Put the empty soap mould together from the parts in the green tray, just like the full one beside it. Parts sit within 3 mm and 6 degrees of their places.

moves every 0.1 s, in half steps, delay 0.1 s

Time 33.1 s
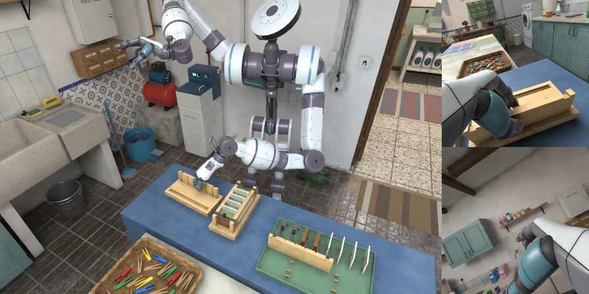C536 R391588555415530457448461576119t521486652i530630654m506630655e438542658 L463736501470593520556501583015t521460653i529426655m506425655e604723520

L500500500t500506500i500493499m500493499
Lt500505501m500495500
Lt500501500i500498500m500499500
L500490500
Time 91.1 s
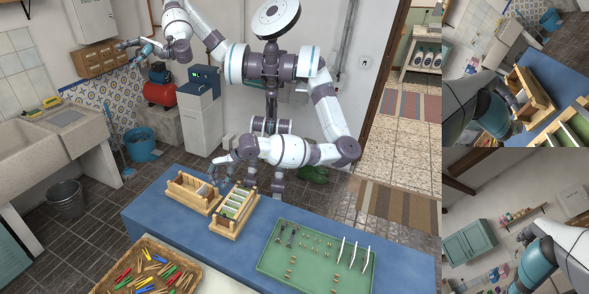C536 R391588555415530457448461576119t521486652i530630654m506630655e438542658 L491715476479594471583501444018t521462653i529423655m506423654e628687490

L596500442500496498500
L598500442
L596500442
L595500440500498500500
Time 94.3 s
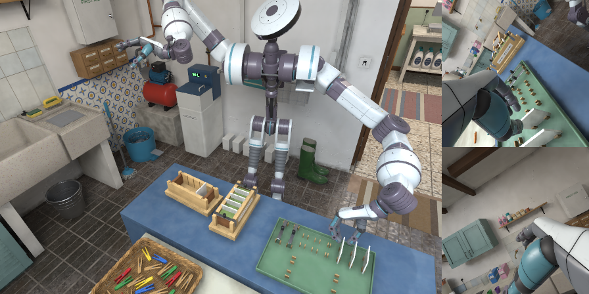C536 R391588555415530457448461576119t521486652i530630654m506630655e438542658 L607728408483593469588500452018t521461653i530424655m506423654e684673508

L498534498i500499500m500499500
L498530500498500500500t501494499i500504499m500502500
L500524500t500499500i500501500m500500501
L500514500t501496499m500501500
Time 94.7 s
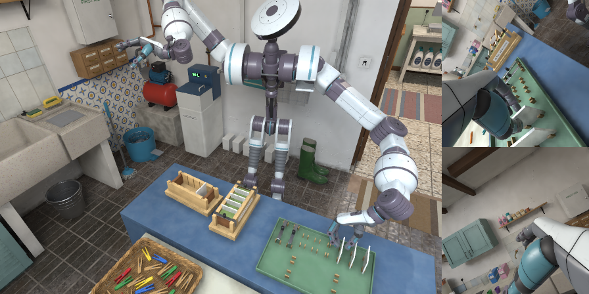C536 R391588555415530457448461576119t521486652i530630654m506630655e438542658 L607736408483593468588499452013t522458653i530426654m506424654e683676508

Lt501492498i500504499m500502499
Lt500501500i500499500m500501500
Lt500497499i500502499m500502499
Lt499506502i500497501m500500501
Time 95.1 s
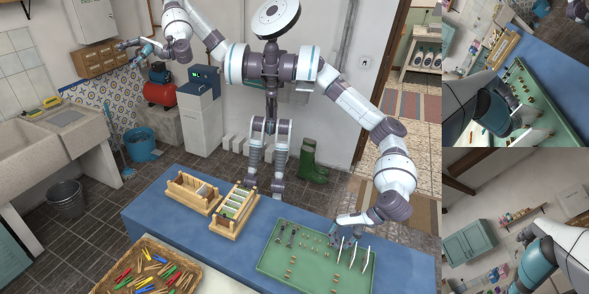C536 R391588555415530457448461576119t521486652i530630654m506630655e438542658 L607737407483593468588499452007t522454652i530428654m506425654e683677508

Lt499503501i500499501m500501500
Lt499499501i500502501m500503501
Lt500496500m500505500
Li500505500m500505500
Lt500496500i500505500m500505500
Lt500496500i500505500m500505500
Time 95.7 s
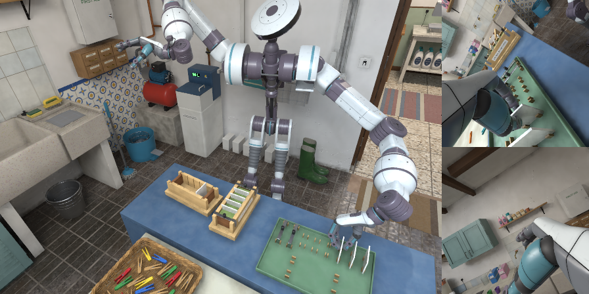C536 R391588555415530457448461576119t521486652i530630654m506630655e438542658 L607737408483593468588499452004t521454653i530429655m506430654e683677508

Lt500501500m500501500
Lt501492497i500505498m500502498
Lt502483494i499510496m500504497
Lt503476491i499513494m500506497
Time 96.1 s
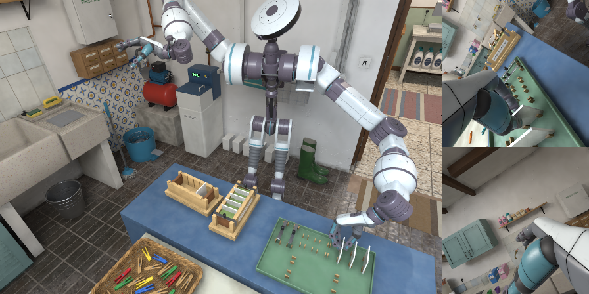C536 R391588555415530457448461576119t521486652i530630654m506630655e438542658 L607737408483593468588499452001t521454653i530433655m506432655e683677508

L500498500m500506497
L500482500i500514494m501508497e506486497
L500462500
L500436500
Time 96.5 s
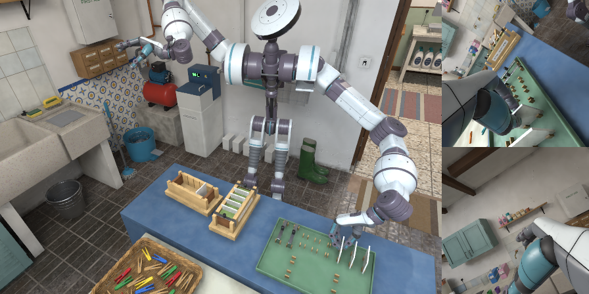C536 R391588555415530457448461576119t521486652i530630654m506630655e438542658 L607736408483593468588499452000t521452653i530433654m506432654e683676508

L496420502
L489410507
L476412515
L455426526e505476493
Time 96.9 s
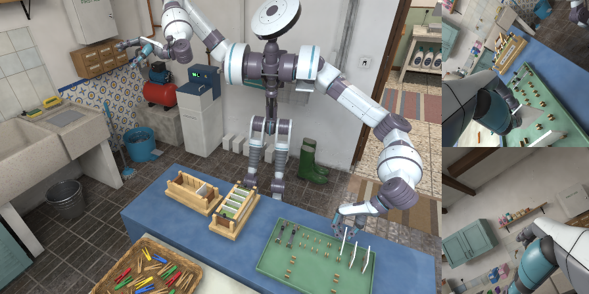C536 R391588555415530457448461576119t521486652i530630654m506630655e438542658 L606722408483593468588499452000t522452653i531433654m506432654e686670508

L436440536502502502500e501482492
L421462546
L412482551
L408492554500502502500
